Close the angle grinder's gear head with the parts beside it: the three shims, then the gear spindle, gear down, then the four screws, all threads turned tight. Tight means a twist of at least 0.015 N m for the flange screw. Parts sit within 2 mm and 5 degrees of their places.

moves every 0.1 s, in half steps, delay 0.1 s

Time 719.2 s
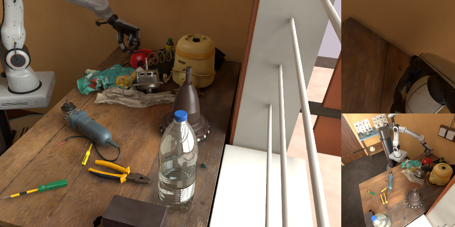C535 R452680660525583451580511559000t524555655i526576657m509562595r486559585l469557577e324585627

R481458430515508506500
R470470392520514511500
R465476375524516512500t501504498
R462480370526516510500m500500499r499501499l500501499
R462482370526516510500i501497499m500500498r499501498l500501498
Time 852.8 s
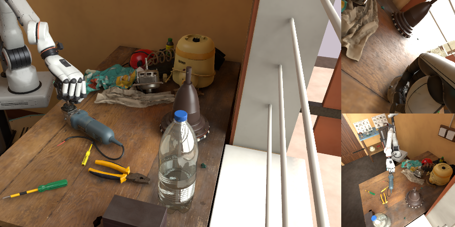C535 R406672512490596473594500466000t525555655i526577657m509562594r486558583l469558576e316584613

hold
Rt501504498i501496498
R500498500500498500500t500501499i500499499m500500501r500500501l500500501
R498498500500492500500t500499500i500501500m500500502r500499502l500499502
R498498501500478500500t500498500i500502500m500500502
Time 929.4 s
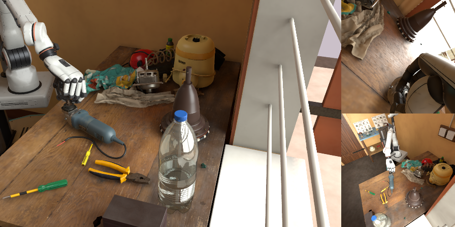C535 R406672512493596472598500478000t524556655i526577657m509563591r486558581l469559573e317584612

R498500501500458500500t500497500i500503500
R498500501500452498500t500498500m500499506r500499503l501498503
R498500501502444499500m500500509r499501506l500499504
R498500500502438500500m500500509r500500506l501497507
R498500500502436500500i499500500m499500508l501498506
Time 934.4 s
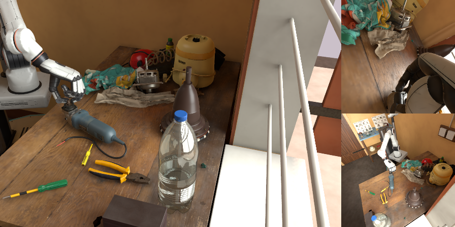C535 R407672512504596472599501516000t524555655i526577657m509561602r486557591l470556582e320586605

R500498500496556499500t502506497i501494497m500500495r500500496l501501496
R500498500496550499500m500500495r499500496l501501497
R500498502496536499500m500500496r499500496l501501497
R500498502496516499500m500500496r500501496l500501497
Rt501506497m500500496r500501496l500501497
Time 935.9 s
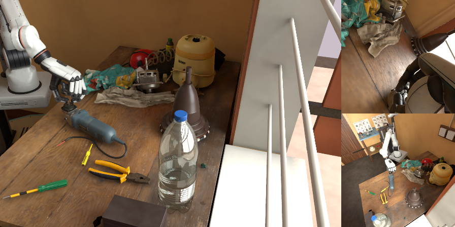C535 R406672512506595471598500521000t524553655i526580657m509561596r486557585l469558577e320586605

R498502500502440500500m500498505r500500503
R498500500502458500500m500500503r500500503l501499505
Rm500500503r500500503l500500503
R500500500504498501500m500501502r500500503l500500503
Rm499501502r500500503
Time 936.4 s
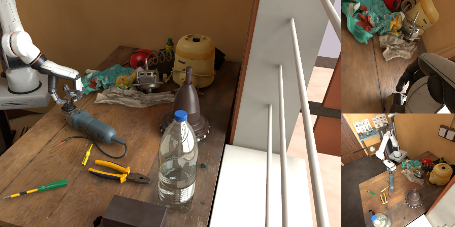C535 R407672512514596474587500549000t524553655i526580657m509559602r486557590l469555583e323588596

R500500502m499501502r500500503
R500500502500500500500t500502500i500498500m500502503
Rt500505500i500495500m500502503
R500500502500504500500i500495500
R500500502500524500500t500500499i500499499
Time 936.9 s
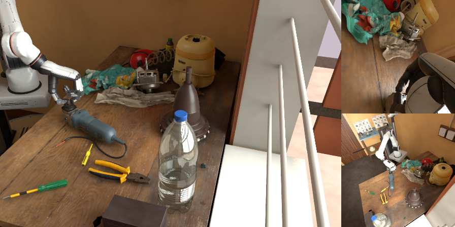C535 R407672512514596475588500548000t524556655i526577658m509562605r486557593l469555584e323588596

R501500502500546500500t500502498i500498497m500500498r500500499l501500499
R502500500498558500500t501504498i501496497m500499495r500500496l501501496
R502498500498560501500t501505498i501495498
R501498502498558500500i501495498m500500495r500500496l501501496
R500498502496552499500m500500495r499500496l501501497
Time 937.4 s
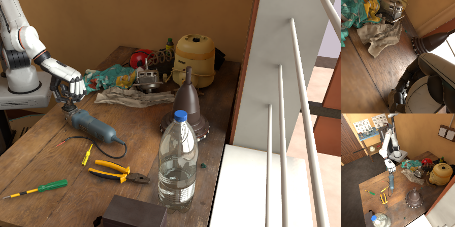C535 R406672512499596473600501500000t524555654i526577656m509561600r486557589l470557580e318585608

R500498500496542499500m500500496r499500496l501501497
R500498500496524499500m500500496r500501496l500501497
R500498502t502506497m500500496r500501496l500501497
Ri501495498m500500496r500501496l500501497
Rt501504498i500496499m500501496l500501497
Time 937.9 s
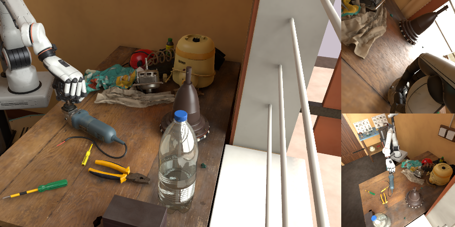C535 R406672512494596472598500480000t524555655i527577656m509561593r486558582l469558575e317584612

Rt501503499i500498499m500502498r499502498
Rm500502501r499502500l500500501
Rm500500503r500501502l501499502
Rr500500502l501499502
R500498500500498500500t500501500i500499500m500499500r500499500l501500500
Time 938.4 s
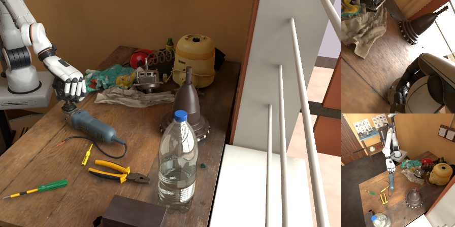C535 R406672512494596471598500480000t524555655i526577657m509562593r486559583l469558575e317584612

R500498500500496500500t500499500i499500500m500501498r500500498l500501498
R498500500500484500500i500501500m500501498
R498500501502464500500t500498500i500502500
R498500501502452500500i500503500m500500503r500499503l500499502
R498500501500446498500m500501505r500500505l500500504
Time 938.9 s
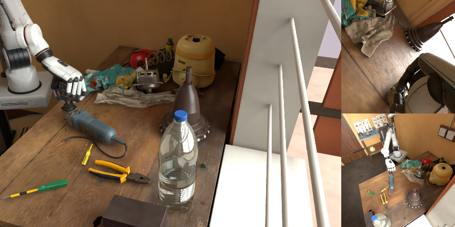C535 R406672512501596471600501504000t524554655i526579657m509563592r486559582l469559574e318585608

R498500501502442499500m500501506r500499505l501498506
R498500500502440500500m499501505l500499504
R498500500502452500500m500497506r500500503
Rm500498506r500500503l500500502
R500500500504494501500m500499505r500500503l501500502
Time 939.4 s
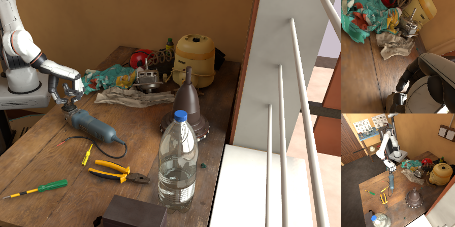C535 R407672512513595473589500545000t524553655i526581657m509561602r486558588l469557580e322587598

Rm500500503r500500503l501500502
Rr500500503l501500502
R500500502500502500500t500505500i500495500m500500501r500499504l501498503
hold
R500498502500514500500i500495500
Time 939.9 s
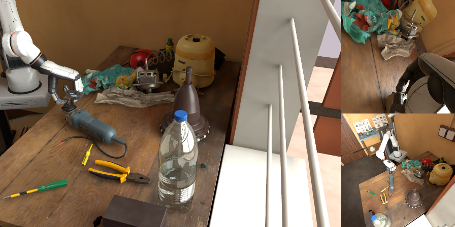C535 R407672512513596474589500545000t524556655i526578657m509561605r486557594l470555584e323588597

R502500500500536500500t500500499i500499499
R502500500498550500500t501502497i501496497m500500498r500500497l500501498
R502500500498556501500t501505497i501495497m500500495r500500496l501500496
R501498502498556500500r500500496l501501496
R500498502496552499500m500500495r500500496l501501496
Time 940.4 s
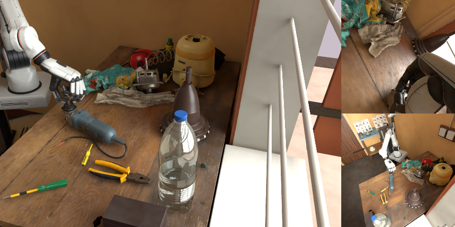C535 R407672512500596472600500502000t524555655i526577656m509561600r486557590l470556581e319585608

R500498502496546499500t501507497m500500496r500500496l501501496
R500498502498528500500m500500496r500500496
Rm500500496r500501496l500501497
Ri501495497m500500496r499501496l500501497
Rm500500496r499501496l500501497
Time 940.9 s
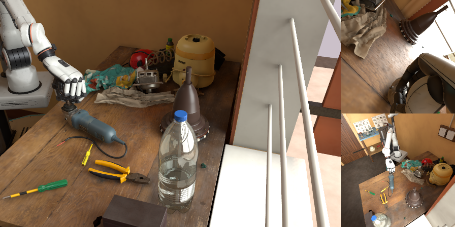C535 R406672512494596472598500480000t524556655i526577657m510562594r486558584l470558576e317584611

Rm500501496r499501497l500501497
Rt501505497i500496498m500501498
Rt500502499i500499499m500500501r500500501l500500501
R500500502500494500500t500499500i500501500m500499502
R500500502500476500500t500498500m500499502
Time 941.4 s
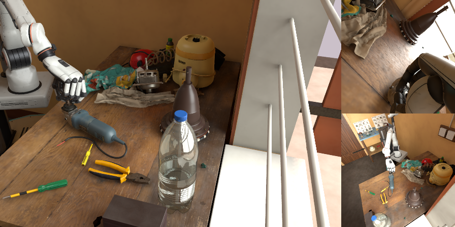C535 R406672512495596472598500482000t524556655i526578656m510562592r486558582l469558574e317584611

R498500501500460500500t500497500i500502500r500500501
R498500501500450500500t500498500m500500503r500499503l501499502
R498498500500446500500i500502500
R500500500502446499500m500501505r500500504l501498504
R500500500504448499500m499501506r500501505l501498506
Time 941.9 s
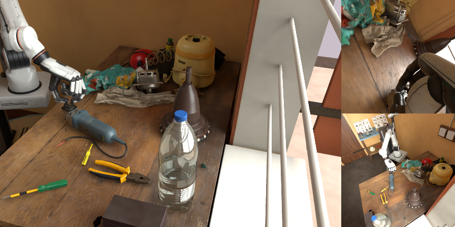C535 R407672512508595471596500528000t524553655i526580656m510562596r486557586l470557577e320586603

R498500500502468500500t501500500m499501506r500500506
R498500500502488500500m499501505r500500503
Rm500500503r500500503l500500502
Rm500500503l500500502
Rt500502500i500498500m500499503r500500502l500500502
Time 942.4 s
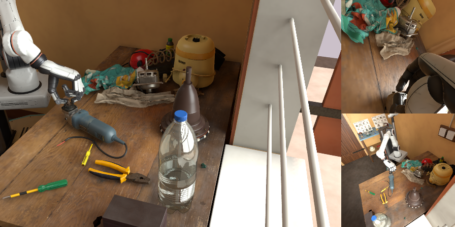C535 R407672512512596473591500542000t525553655i526581657m509562603r486557593l470555584e322587598

R500498502500502500500t500505500i500495500
R501498502500506500500m500500501
R501498502500522500500t500504500i500495500
R502500500500542500500t500501499i500499499
R502500500498552500500t501503497i501497497m500500497r500500497l500501498
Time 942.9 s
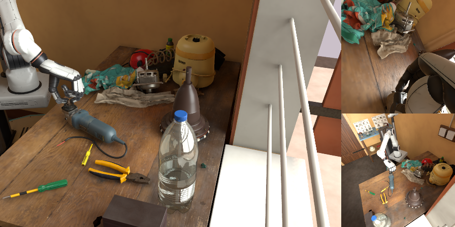C535 R407672512507596473597500526000t524556655i526577657m509561605r486557593l470555585e321586603

R501500502498554501500t501505496i501495496m500500495r500500496l501501496
R500500502498552501500r500500496
R500498502498550500500i501495498m500500495r500500496l501501496
R501498502496534499500m500500496r500500496l501501497
Rm500500496r500501496l501501497
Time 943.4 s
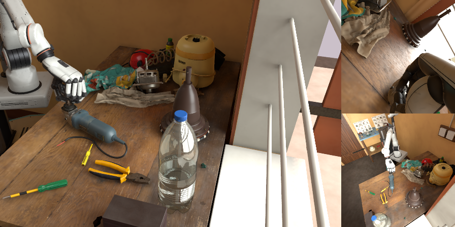C535 R406672512494596472598501481000t524555654i527577656m509562597r486557587l470557579e317584611

R500498502498502500500m500500496r500501496l500501497
Rm500500496r499501496l500500497
Rt501505498i500496498l500501498
R500498502500498500500t500502499i500498499m500501500r500501500l501500500
R500498502500496500500t500499500i501500500m500500502r501500502l501500502
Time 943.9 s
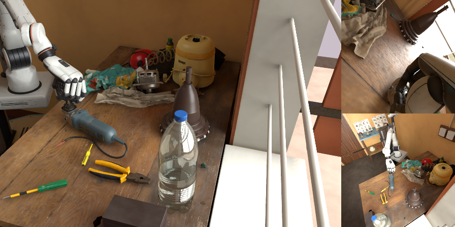C535 R406672512494596472598500480000t524555654i526577656m509562593r486558583l470558575e317584612

R498500501500484500500i500501500
R498500501500464500500t500498500i500502500
R498500501500454500500t500499500m500500501
R498498501500450498500m500500503r499499502l500499502
R498498501502448499500i499501500m500500507r499499503
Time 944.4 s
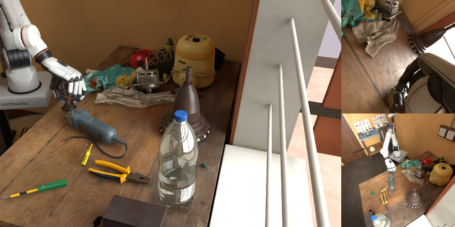C535 R406672512504595470599500513000t524554654i527579656m509562596r487558585l470558577e319585607

R498498500502450500500m500500507l499500504
R500500498502466500500m500500506r500500503l500500504
R500500500502486500500r500500503l500500502
Rm499501503r500500503l500500502
Rr500500503l500499502
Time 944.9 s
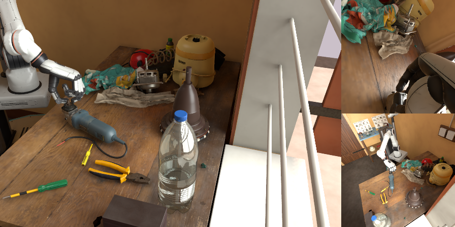C535 R407672512511596473592500538000t524554654i526580657m509561604r486557590l469557582e322587600

Rt500501500i500499500r500500504l501498503
Rt500505500i501495500m500500501
R500500502500504500500
R500500500500518500500t500499500i500495500
R502500500500536500500t500501499i500499499r500500499l500500499
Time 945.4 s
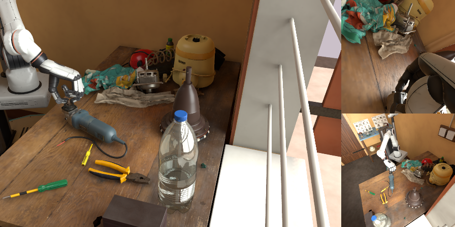C535 R407672512509596473595500532000t524555655i526577657m509561605r486557594l470555585e321586601

R502500500500546500500t501504498i500497498m500500497r500501497l500501497
R501500502498548500500t502507497i501496497m500499495r500500496l501501496
R501500502498550500500m500500495r500500496l501501496
R501500502498550501500i501495497m500500495r500500496l501501496
R500498502498534500500m500500495r500500496l501501497
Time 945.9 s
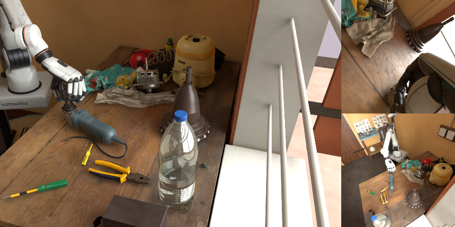C535 R406672512495596473599501487000t523555655i527577656m509561599r486557589l470557580e317585610

R500498502496514499500m500500496r500501496l501501497
Rm500500496r499501496l500501497
Rm500500496r499501496l500501497
R500498500500500500500i501495498
Rt501503499i501498499m500500499r500500499
